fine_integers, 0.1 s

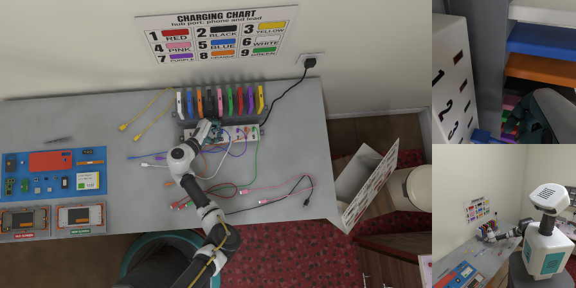R 247 -695 894, -55 -64 -54, 73 -68 8, 6, tips 18 31 106, 18 63 108, 6 43 74, -10 40 66, -21 39 59. Base. Camera 82 -497 2091, 12 -12 -99, -74 -67 -1
24738,-69528,89428,22435,9147,-11798,632,1756,3150,10614,1770,6272,10809,614,4291,7354,-978,3980,6623,-2129,3923,5923,0,0,0

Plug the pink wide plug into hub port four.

25488,-67657,91600,22447,9242,-11772,1058,1754,2832,10604,1770,6573,10709,605,4316,7351,-981,3984,6640,-2070,3941,5843,-2,1,-3
